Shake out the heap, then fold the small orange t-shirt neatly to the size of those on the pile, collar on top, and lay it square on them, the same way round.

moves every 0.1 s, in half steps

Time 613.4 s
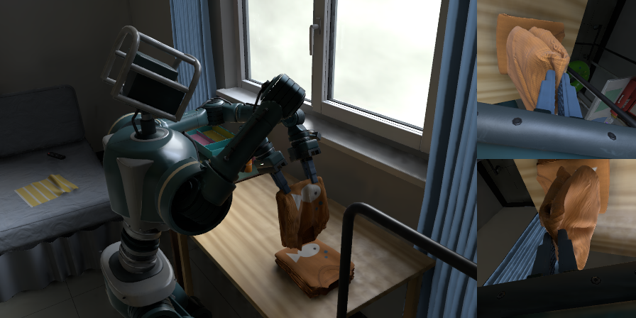C525 R526666537546585475459546579006e518575493 L549666553525585454543448426006e470624614

R533502454486504491500e501498492 L530502456488498492500
R530504456486504491500 L532502456488498492500
R530504456486504491500 L530504456488500492500
R530506456484504492500e521516488 L529506453490500492500
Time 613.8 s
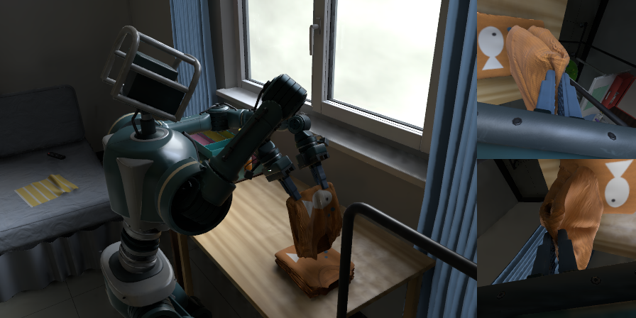C525 R533667527550579465464556575006e519575491 L556667543530580447540440431006e474628608

R530506457486504493500e531528483 L530506456488500492500
R530508457486504491500e534530482 L530508457488500492500
R530508456486504491500e529530483 L530508457488498492500
R523508466488504492500e524526487 L523506466491498495500
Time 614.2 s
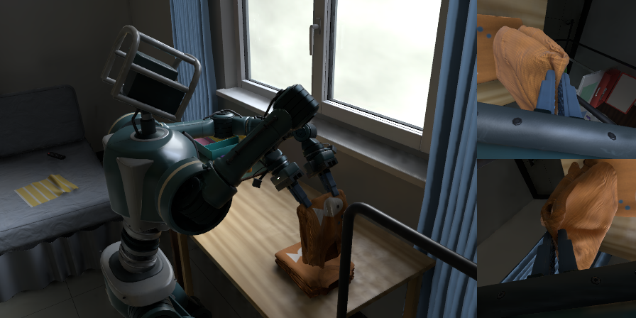C525 R539669518554572456470565570006e525581487 L562669534534573441537432436006e478632602

R512504483 L510504482
hold
hold
hold
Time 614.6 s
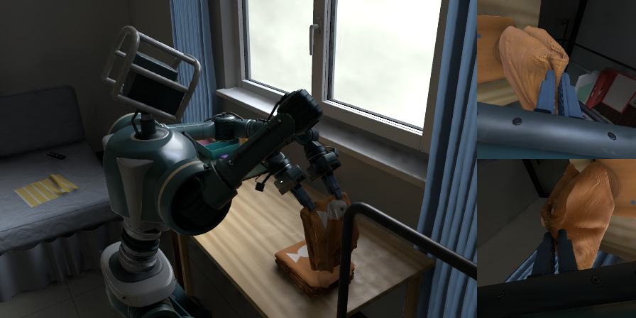C525 R541669516555570454472568568006e527583486 L563669532535572440536431438006e478633600

hold
hold
hold
hold
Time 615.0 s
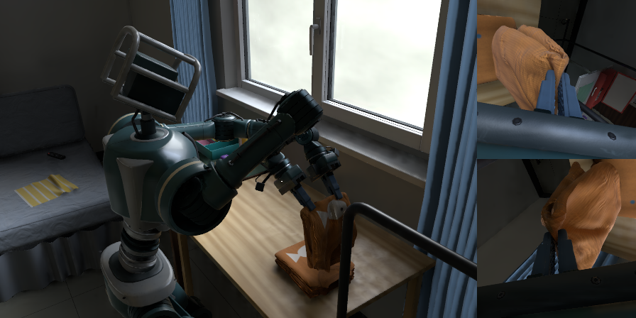C525 R541669516555570454471567568006e527583486 L563669532535572440536431438006e478633600

hold
hold
hold
hold
